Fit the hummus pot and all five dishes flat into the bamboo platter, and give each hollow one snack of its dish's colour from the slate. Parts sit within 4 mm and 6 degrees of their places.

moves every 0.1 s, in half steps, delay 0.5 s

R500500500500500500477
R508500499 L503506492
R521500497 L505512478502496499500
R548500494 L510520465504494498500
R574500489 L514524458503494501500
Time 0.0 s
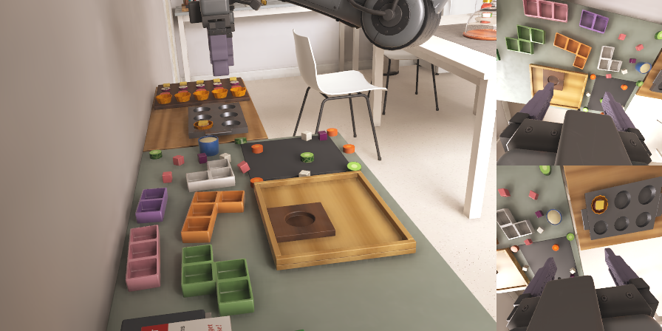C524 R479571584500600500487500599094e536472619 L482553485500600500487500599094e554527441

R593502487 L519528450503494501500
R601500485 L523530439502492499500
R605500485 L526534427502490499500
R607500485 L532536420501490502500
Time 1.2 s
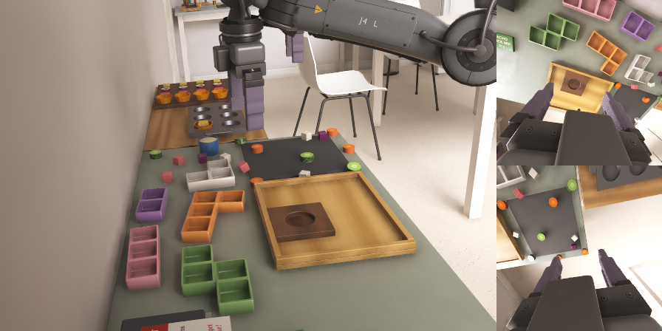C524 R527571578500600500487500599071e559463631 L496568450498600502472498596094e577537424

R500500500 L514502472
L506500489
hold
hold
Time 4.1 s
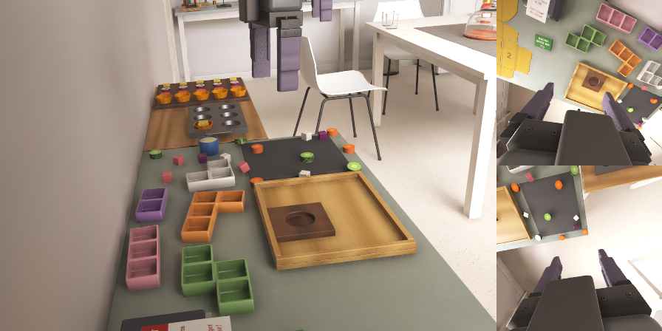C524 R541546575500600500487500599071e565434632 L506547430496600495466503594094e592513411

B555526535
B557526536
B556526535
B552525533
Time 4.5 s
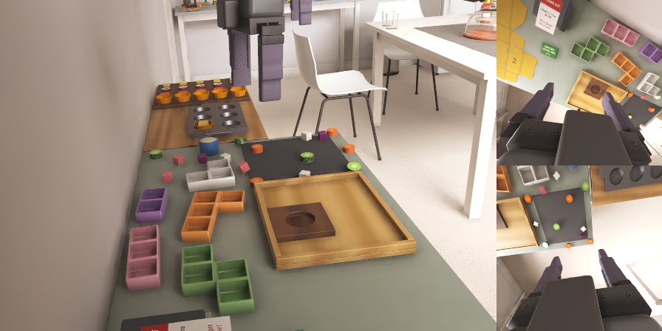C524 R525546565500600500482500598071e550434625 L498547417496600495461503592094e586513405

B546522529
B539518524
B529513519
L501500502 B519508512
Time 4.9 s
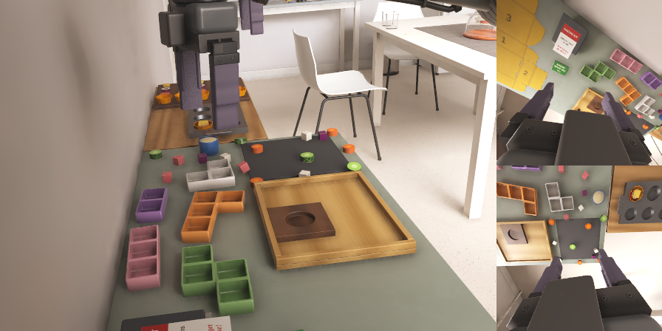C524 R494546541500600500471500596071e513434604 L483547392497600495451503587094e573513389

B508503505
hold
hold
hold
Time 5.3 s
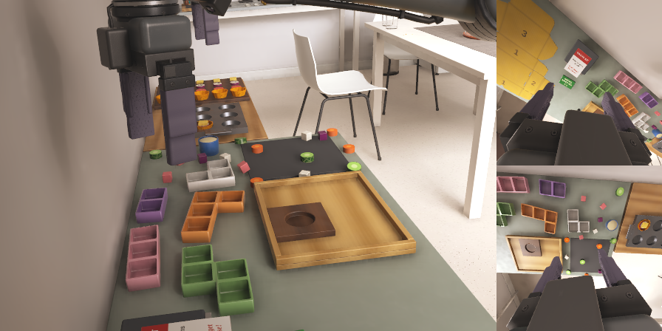C524 R472546520500600500463500593071e484434583 L473547370497600494444503583094e563513374

hold
hold
hold
R498502501
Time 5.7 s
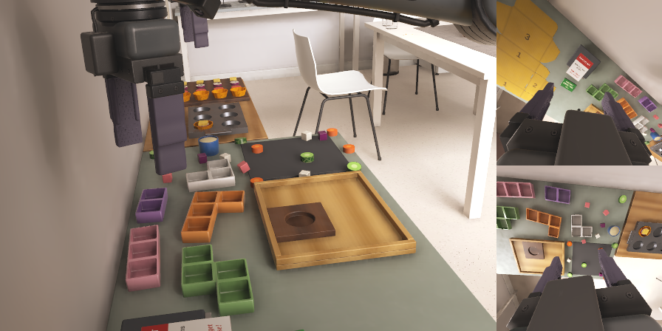C524 R469546517500600500462500592071e477434578 L472547367497600494443503582094e560513371

R496504500
R492510501500498500500
R486516502500496500500
R481522502500496500500
R477526502500496500500
R472532502497496499500
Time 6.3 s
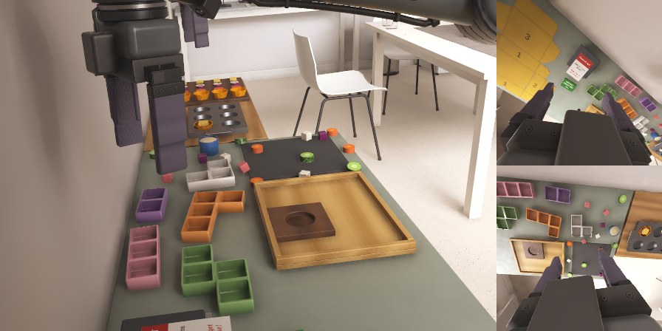C524 R468547517500600500462500592071e477434578 L472547367497600494443503582094e560513371

R470538502497496499500
R470542502497496499500e494530492
R470548502497496499500e498536495
R469556505496496500500e500542491
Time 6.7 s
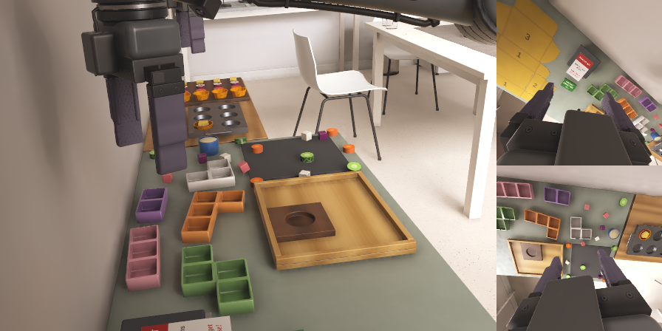C524 R465551517500600500459500591071e474436576 L472547367497600494443503582094e560513371

R469556505496498500500e500540491
R474558510496498500500e505542491
R478560514496500500500e513544494
R484562523496502502500e518542496
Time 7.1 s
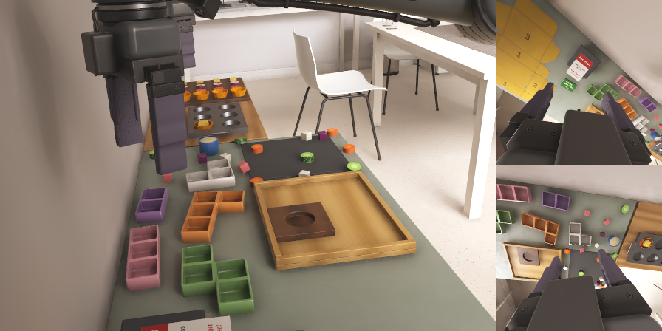C524 R459558517501600498457502590071e472440575 L472547367497600494443503582094e560513371

R489562529496504502500e523542496
R495562537498506501500e528540498
R502562548498506501500e533538500
R508558558501506502500e538534502
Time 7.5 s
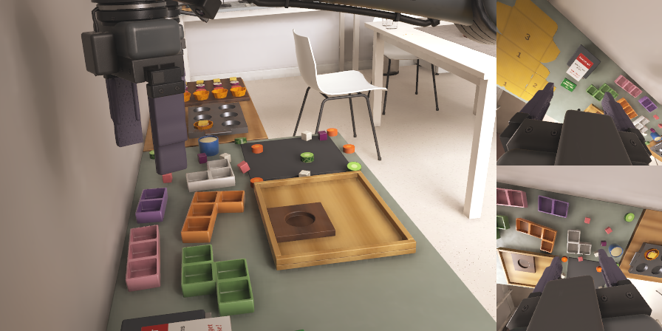C524 R453571518502600495455505589071e473450573 L472547367497600494443503582094e560513371

R515552563503508501500e541528503
R522548569503508501500e541524503
R527542574504508500500e539520504
R528536573505508502500e539516504
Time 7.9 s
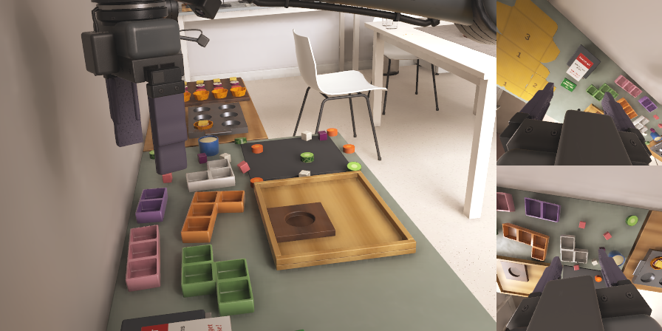C524 R450585525501600492458507590071e478459572 L472547367497600494443503582094e560513371

R529530570505508502500e535512504
R531524565506506499500e532510503
R527518556506506499500e528508503
R522512545e521504504
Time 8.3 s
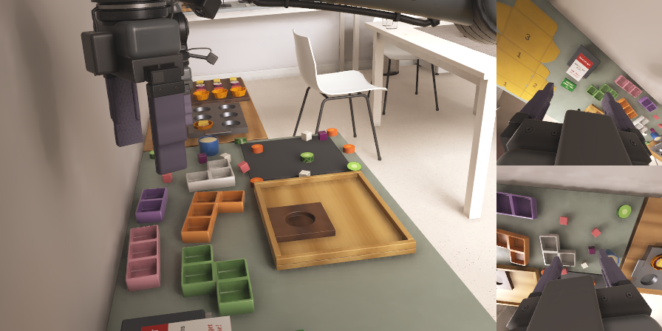C524 R453597539501600493462507592071e486466573 L472547367497600494443503582094e560513371

R517508532503502501500e516502502
R511504519503502501500
R505502506
hold
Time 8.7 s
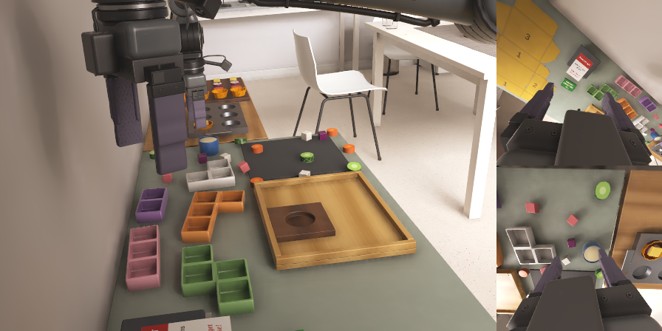C524 R461604556500600498468502595071e496470574 L472547367497600494443503582094e560513371

hold
R500510500
R499522503
R501536502
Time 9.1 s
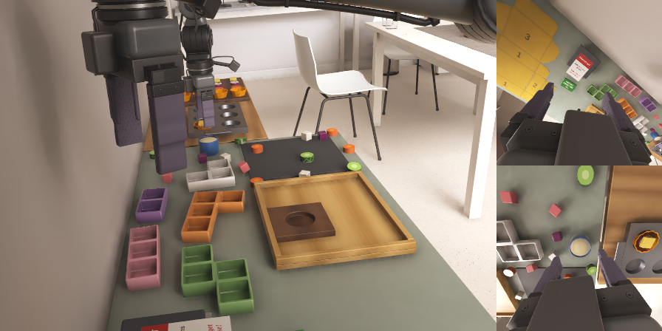C524 R464606562500600500470500595071e498470574 L472547367497600494443503582094e560512371

R503548501
R503550501
R500546500
R498534501
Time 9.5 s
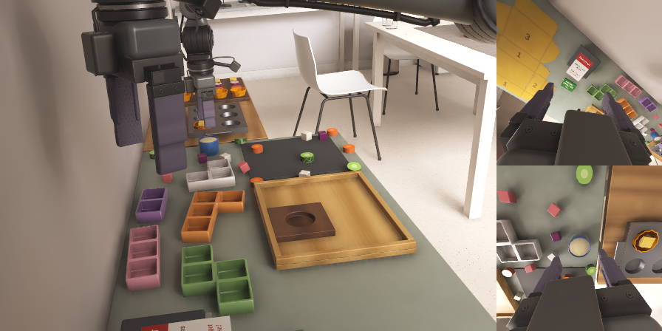C524 R464608563500600500470500595071e498472573 L472547367497600494443503582094e560512371

R502524499
R500512500
R500504500
hold
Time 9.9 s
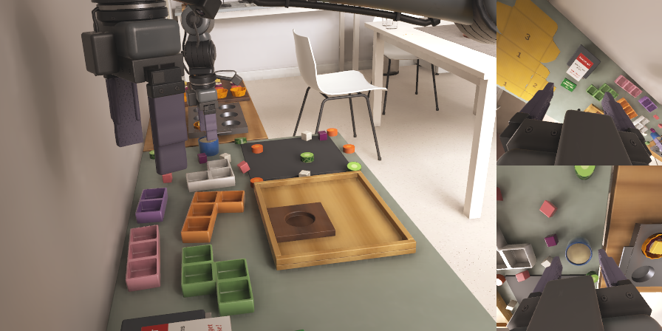C524 R465617563500600500470500595071e499480568 L472547367497600494443503582094e561512371

R502500499501500497497
hold
hold
hold
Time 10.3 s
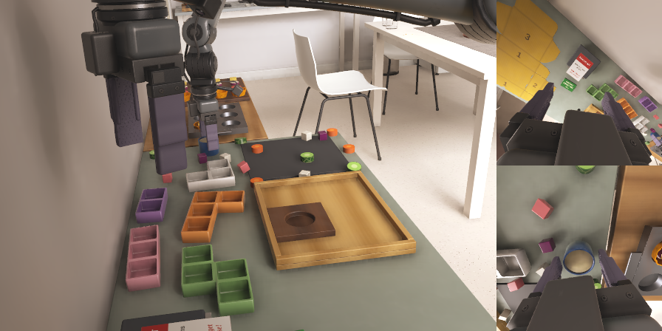C524 R464622563500600500470500595071e498485563 L472547367497600494443503582094e560512371

R498500501500500500497
hold
R500500500500500500497
hold
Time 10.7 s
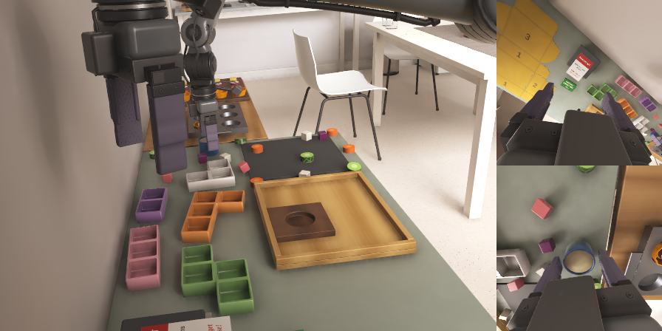C524 R464622563501600500470500595070e498485563 L472547367497600494443503582094e560512371

R500500500501500502497
hold
R500498500500500500497
hold
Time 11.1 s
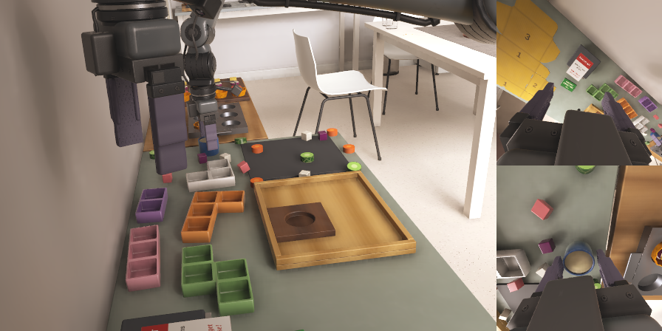C524 R464622563501600500470500595062e498485563 L472547367497600494443503582094e560512371

R501500502500500500497
hold
hold
hold
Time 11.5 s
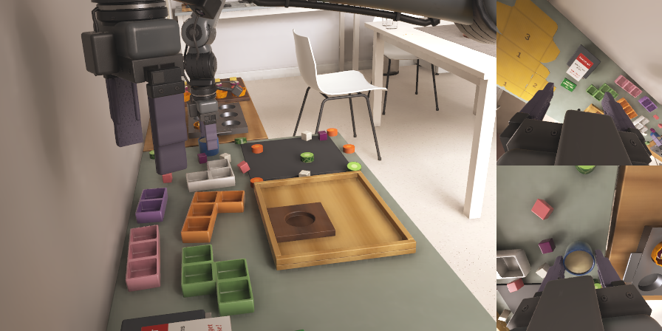C524 R464622563500600501470500595056e498485563 L472547367497600494443503582094e560512371

R501488502
R501474502
R498454501
R499438494
R508434483
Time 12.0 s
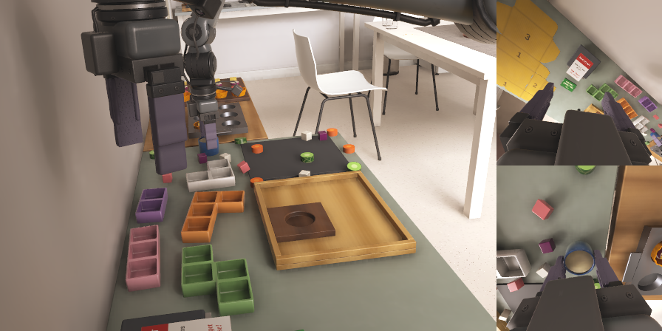C524 R464622563500600500470500595055e498485563 L472547367497600494443503582094e560512371

R517438466
R529452443
R535468427
R541484416
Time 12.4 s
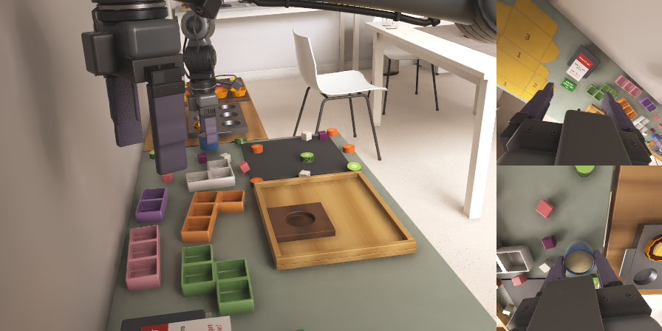C524 R464615563500600501470499595055e499476570 L472547367497600494443503582094e560513371

R543494410
R544498408
R544500408
R545500410e520534482
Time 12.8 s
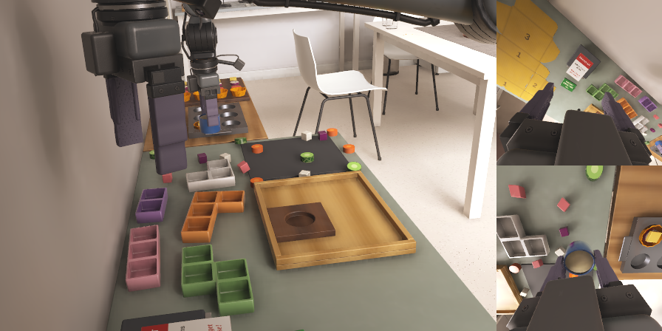C524 R469602553500600501470499595055e500467576 L472547367497600494443503582094e560513371

R547500409e521536479
R545500410e526540475
R546500407e529542472
R546498407e527544468
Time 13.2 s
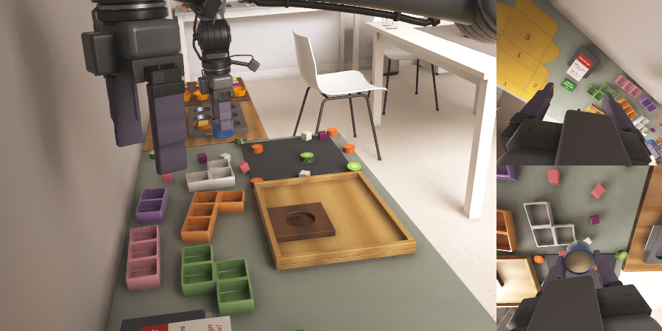C524 R478601536500600501470499595055e504470575 L472547367497600494443503582094e561512371

R545498410e527544463
R545500410e524542461
R547500409e520542456
R544500408497502499500e516542453
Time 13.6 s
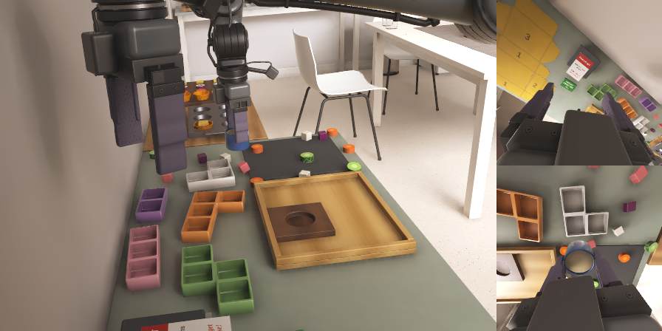C524 R489601513500600501470499595055e511481568 L472547367497600494443503582094e560513371

R545500410e509542452
R544502412500500500500
R543504415
R537510422
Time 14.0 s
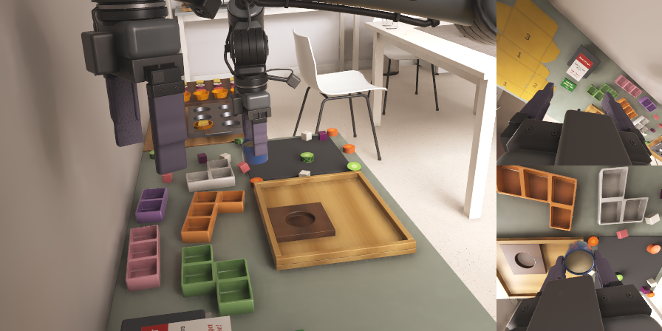C524 R498601495500600501470499595055e515488562 L472547367497600494443503582094e560513371

R534518434
R524528452
R515538471
R507540486
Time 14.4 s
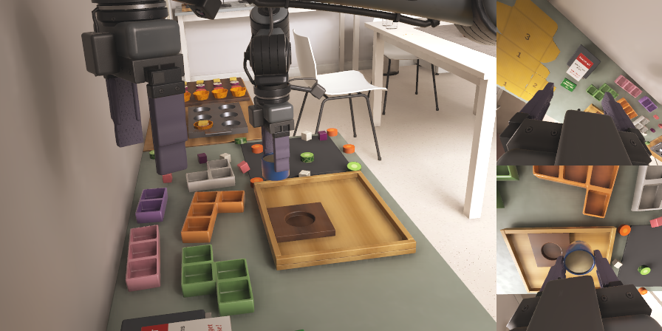C524 R508601475501600500471500596055e518498551 L472547367497600494443503582094e560513371

R503534497
R500520500
R498508501
R498502501
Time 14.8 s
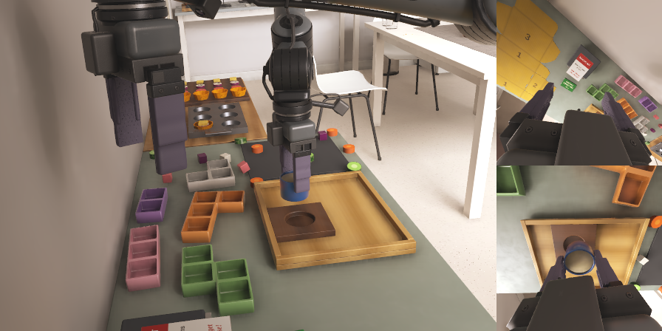C524 R516606460501600500470500596055e517505539 L472547367497600494443503582094e560513371

hold
R501500502
hold
hold
